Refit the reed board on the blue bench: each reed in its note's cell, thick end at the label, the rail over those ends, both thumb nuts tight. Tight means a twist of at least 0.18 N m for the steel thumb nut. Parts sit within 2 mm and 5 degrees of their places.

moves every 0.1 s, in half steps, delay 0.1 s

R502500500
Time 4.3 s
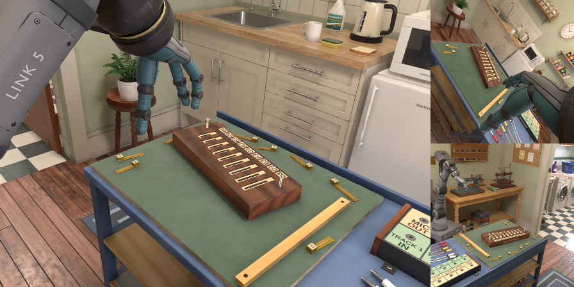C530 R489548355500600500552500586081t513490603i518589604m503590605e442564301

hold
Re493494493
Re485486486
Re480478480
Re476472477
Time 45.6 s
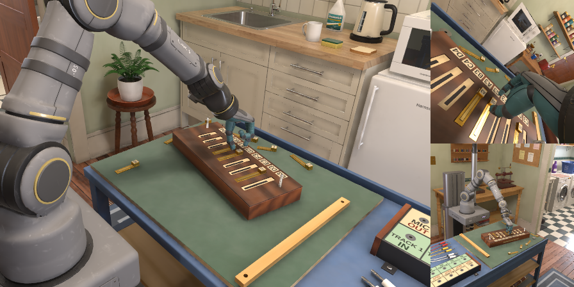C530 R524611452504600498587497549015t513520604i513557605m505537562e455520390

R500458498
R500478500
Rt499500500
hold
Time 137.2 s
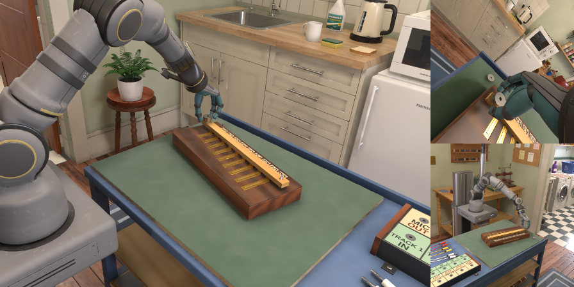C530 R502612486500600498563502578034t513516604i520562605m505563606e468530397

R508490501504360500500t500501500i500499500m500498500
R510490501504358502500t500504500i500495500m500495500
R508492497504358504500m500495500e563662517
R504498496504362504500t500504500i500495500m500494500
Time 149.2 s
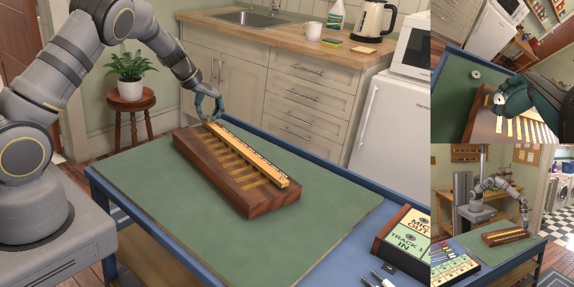C530 R503611486499600501600501493019t513521604i520552605m505553605e456535418

R498500500498626500500t502511498i499496499m500495498
R496500500498590500500t501504500i500499500m500499500
R496500498498554502500t501499500i500501500m500501500
Rt501498500i500502500
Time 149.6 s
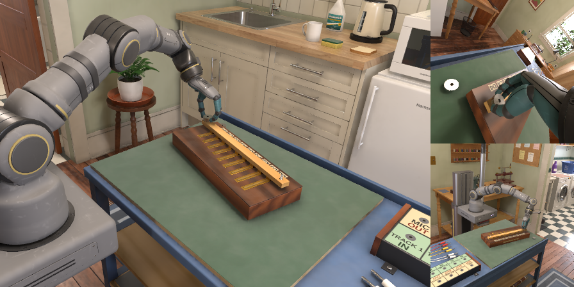C530 R504611486501600501575500434020t512521604i520552605m505555606e455551429

Rt501497500i500503500m500501499
Rt500497500i500503500m500501499
Rt500495500i500509500m500507499
R498500500500500500500t500497500m500508500
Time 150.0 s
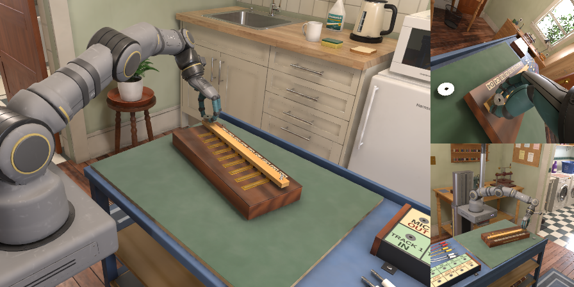C530 R503611486500600500571500429026t513518604i520556605m505557605e455553430

Rm501506500
Ri500502500m501502500
R502498498500476500500
R502498498500438500500
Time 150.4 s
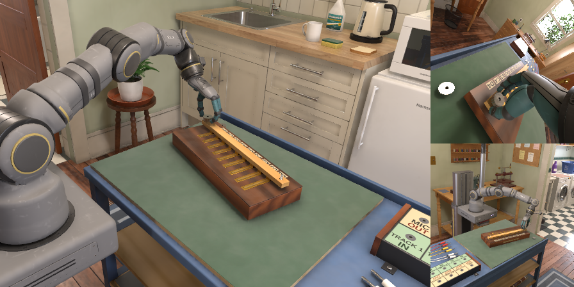C530 R503611486500600500571500429035t513516604i520563605m505563605e455553430

R502496498500400500500e508388428
R500496496500376500500
R498498498500364500500
R496500498500358502500
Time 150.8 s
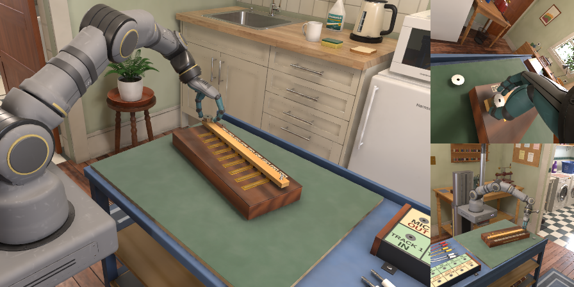C530 R504611486501600500594499467035t513515604i520563605m506563605e455539422

R496500498500356502500
R496500498500356502500e538464409
R496502498500358502500
R498502498500360500500
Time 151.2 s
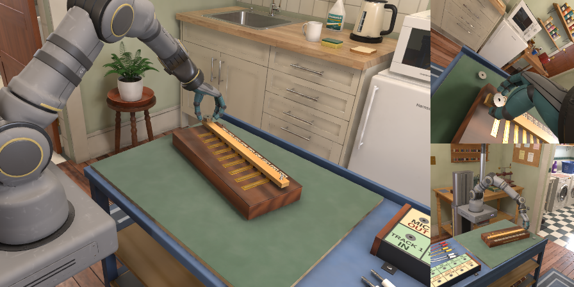C530 R503611486500600499589501545035t513515604i520563605m506563605e458527407

R500500500502360500500
R506494501504360500500
R510490501506360503500t500504500i500496500m500497500
R510490499506358505500t500505500i500495500m500495500
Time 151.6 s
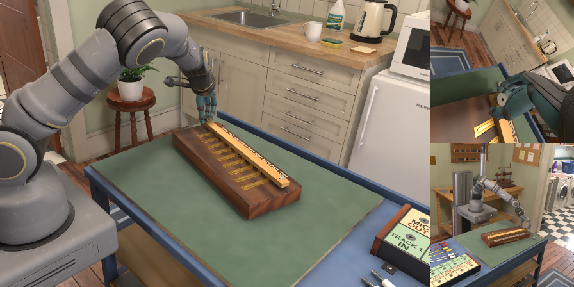C530 R502612486501600497530502595035t513515604i520563605m506563605e475536392

R508494497504358504500t500505500i500495500
R504500496502364504500t500504500i500495500m500496500
R500502498502372502500t500499500i500495500m500496500
R496504498500406502500i500495500m500496500
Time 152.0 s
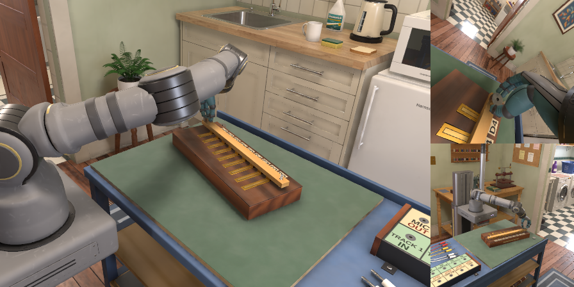C530 R503611486501600500446501584024t513521604i520557605m506558605e485563398

R496502498500446502500i499500500m500496500
Rm500495500
R500498496500496500500t500502500i500498500m499500500
R502500498500528498500t501508499i500494499m500497499e521494456
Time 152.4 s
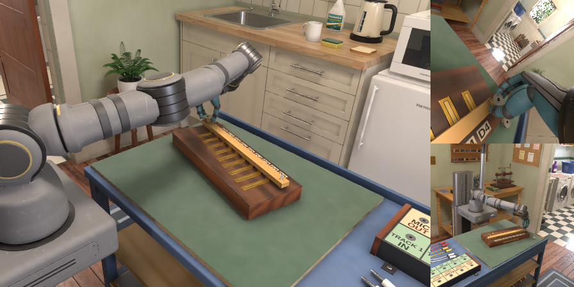C530 R503611486500600500422500563025t513518604i520556606m506555606e481566407

R502500498500566500500t501514497i499491498m500495497
R502500498500602500500t501516496i499491497m500493497
R500500498502624500500t501514496
R500500498502636500500t501515496i498490497m499491497e487386416
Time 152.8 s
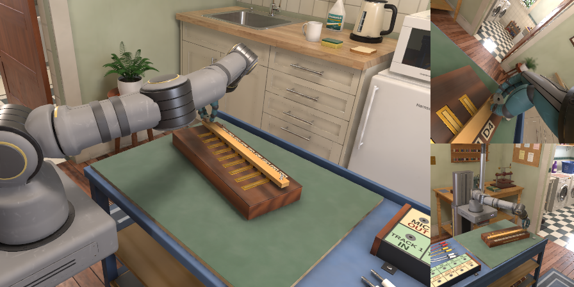C530 R503611486501600499449501586020t513522604i521554605m506554605e486560393

R498502498502642500500
R496504498502642500500
R498504498502640500500e378348569
R500502496504638500500
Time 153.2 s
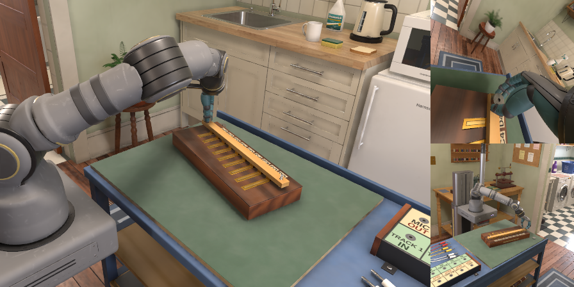C530 R503612486501600498516502599019t512522604i520552605m505554605e480542389

R502500496504640500500
R502498496504642498500
R502498498502644498500
R502498498500644496500e464540589
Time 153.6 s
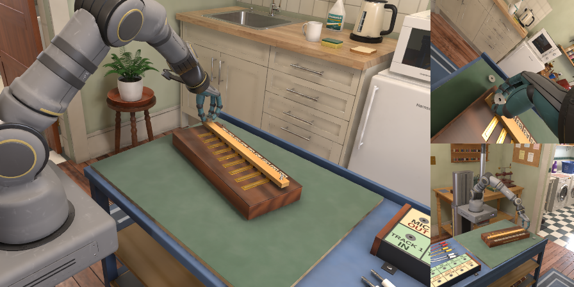C530 R503612486499600500586501551019t512523604i520553605m505554605e458527407

R500500498500644498500
R500500498498642498500
R498500498498638498500
R498500500498626500500t502511497i499495498m500495498
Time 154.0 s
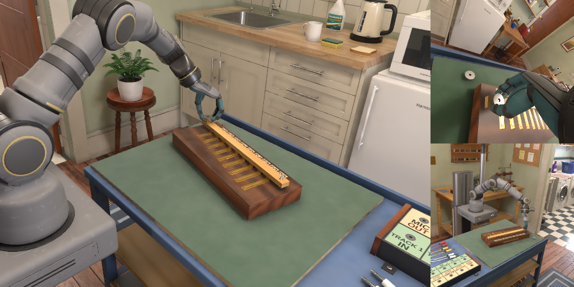C530 R504611486500600501596500474019t512522604i520552605m505554605e455539422

R496500500498592500500t501503500i500499500m500499500
R496500500500554500500t501500500i500501500m500501500
Rt501499500i500502500m500501500
Rt501498500i500502500m500501500
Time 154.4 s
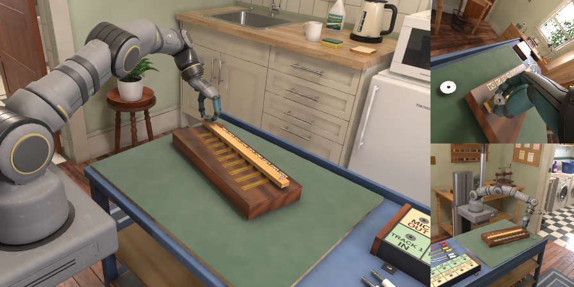C530 R504611486501600500573500432021t511521604i520553606m505555606e455551430

Rt501497500i500502500m500501500
Rt501494500i500508500m500506499
Rt501496500i499509499m500507499
R500500498
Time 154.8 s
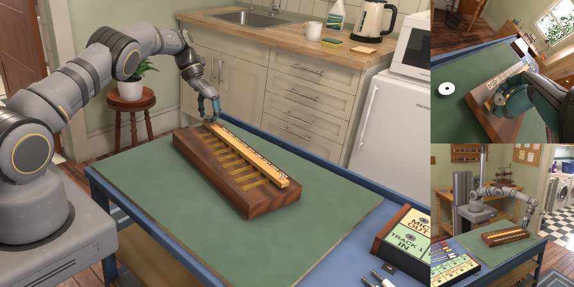C530 R503611486501600500571500430030t512517604i520559606m505560605e454553430

Ri500502500m500502500
R502498498500484500500
R502498498500446500500
R502496498500408500500e507396436
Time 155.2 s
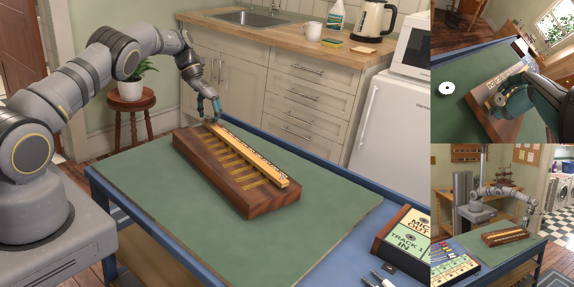C530 R503612486501600500572500431036t513516604i520563605m505564605e454552430

R500496498500380500500
R498498498500366500500
R496500498498358500500
R494500497498356502500
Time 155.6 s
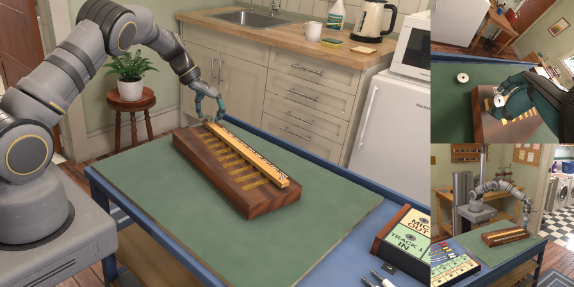C530 R504611487501600500600499491035t513516604i520563605m505563605e455532415

R496500496500356502500e534458409
R496502498500358502500
R498502498502360502500
R500502500502360500500
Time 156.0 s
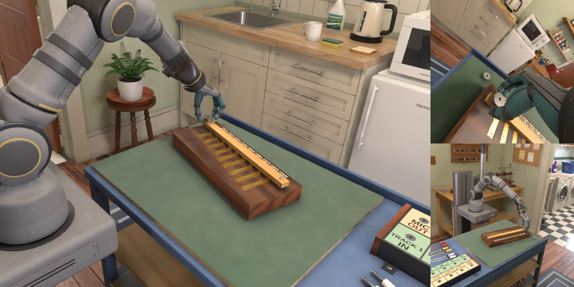C530 R502612486500600498575501567035t513516604i520563605m505563605e463527401

R506496501504360500500
R510490501504360500500t500503500i500497500m501498500
R510488499504358502500t500505500i500495500m501496500e598674466
R508492497504358504500t500505500i500495500m500496500
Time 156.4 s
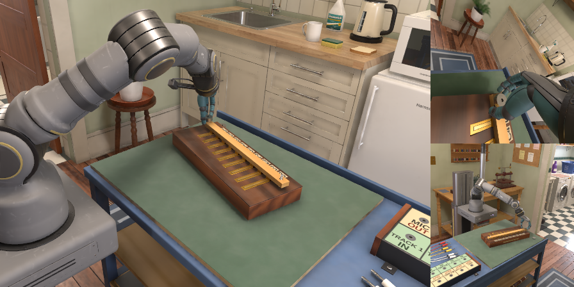C530 R502612486502600498505502600033t513517604i520562605m505562605e483548388

R504498496502362504500t500504500i500495500m500496500
R502502496502370504500t500499500i500495500m500496500
R498504498502398504500i500495500m500496500
Ri500499500m500496500
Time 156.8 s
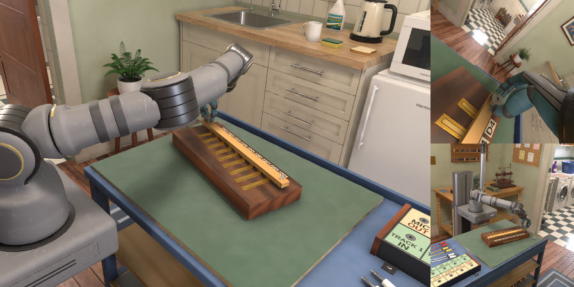C530 R503611486501600499442501581025t513520604i520557606m505558605e485563397

R498502496500474500500m500496500
R500498496t500501500i500498499m500500501
R500498498498520498500t500505499i499495499m500499499
R500500498500558500500t501511498i499493498m500495498
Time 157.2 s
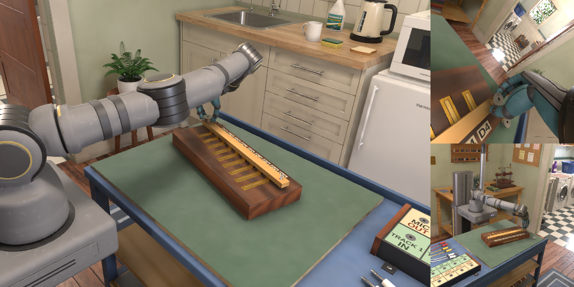C530 R503611486500600500422500563025t513519604i520556606m505556606e482567407

R502500498500594500500t501516496i499491498m500493497e534456387
R502500498502622500500
R500500498502634500500t501514496i498490497m499492497
R498502500502642500500
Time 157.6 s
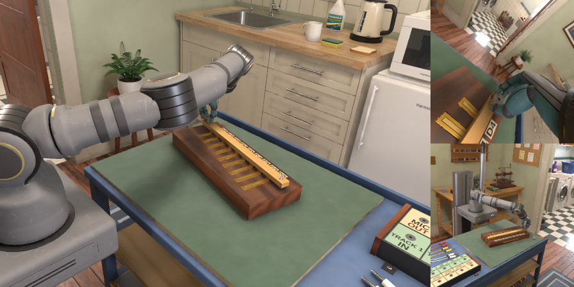C530 R503611486501600499463502593020t513522604i521554605m506555605e486556390

R496504498502642500500e416340511
R498504498502640500500m500494498
R498502496504638502500
R500500496504638500500
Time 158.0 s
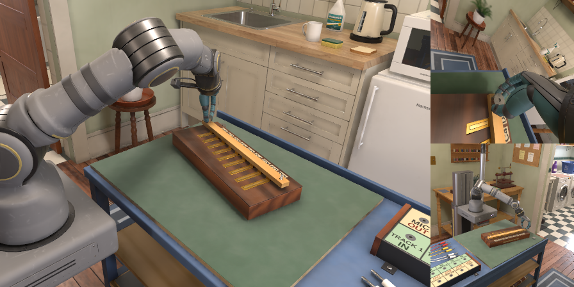C530 R503612486501600498531502595019t510522604i520553605m505554605e476537391

R502498498504642498500t505514497i499492498m500492498
R502498498502644498500e434502592
R502498500500644496500
R502500500500644498500
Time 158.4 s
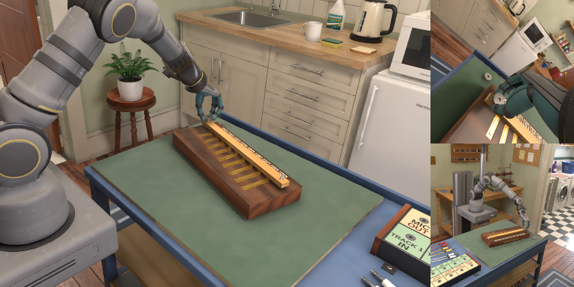C530 R503611486499600500589501546019t511523604i521554605m505555605e458527407

R500500500498642498500
R498502500498640500500
R498502500498632500500t504513497i498494498m500495498
R496502500498598500500t502505499i499498499m500498499
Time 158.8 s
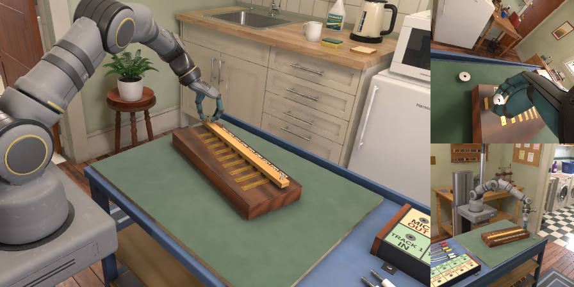C530 R504611486500600501595500468019t511522604i520552605m505554605e455538421

R496502500498560500500t501500500i500501500m500500499
Rt501498500i501501500m500501500
Rt501498500i500501500m500501500
R498502498500504502500t501497500i500502500m500501500
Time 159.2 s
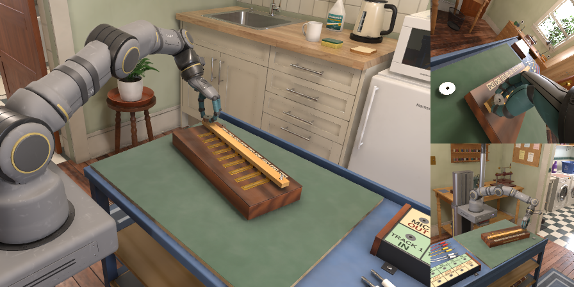C530 R503611486501600500572500430023t511520604i521554605m505557606e454552430

Rt500495500i500506500m500505500
Rt501496500i500509499m500507499
hold
Ri499503500m501502500
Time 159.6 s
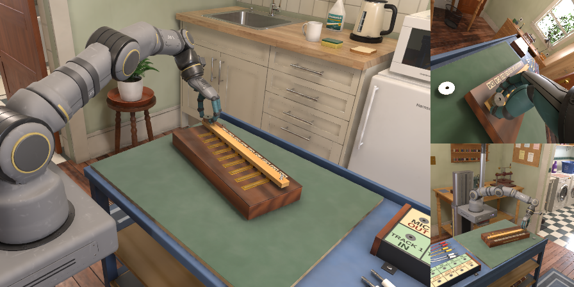C530 R503612486500600500571500429031t511517604i521560605m505561605e454553431

R500498498500496500500
R502498500500464500500e505454474
R502496500500426500500
R500496498500390500500
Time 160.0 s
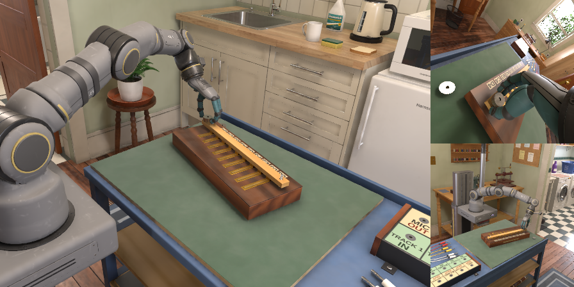C530 R503612486500600500574500432035t512516604i520563605m506563605e454551430

R498496496500370500500
R496498496500362500500e508402406
R496500498500358500500
R496500498500358500500
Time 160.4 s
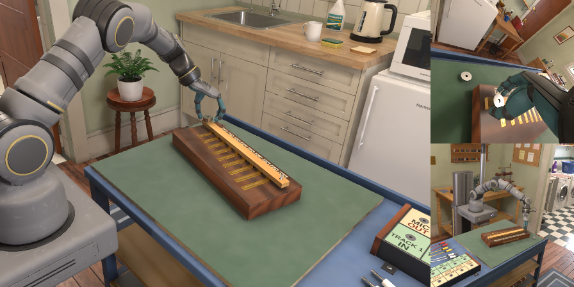C530 R503611486500600500600500502035t512516604i520563605m506563605e456530413

R496502498500356502500
R496502498500358502500
R500502498500360502500e612548397
R504498500502362500500
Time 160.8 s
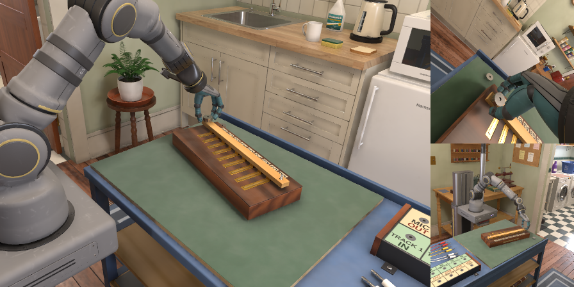C530 R502612486500600498568502574035t512516604i520563605m506563605e465528399

R508492501504360500500
R510488501506358503500t501505500i500495500m500495500
R508490499506356505500
R506496497503360506500t500505500i500495500m500495500
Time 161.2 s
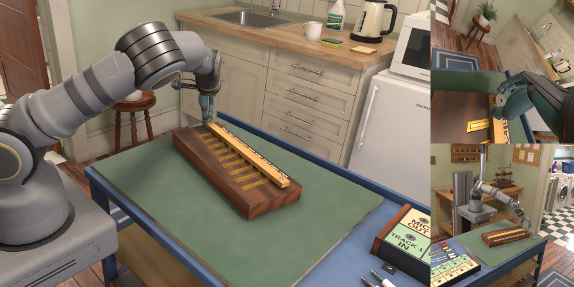C530 R502612486502600497505502600033t512516604i520562605m506562605e481544389

R504500496502366504500t500504500i500495500m500495500
R500504496502382502500t500499500i500495500m500495500
R496504498502418502500i500495500m500495500
Rt500499500i500499500m500499500
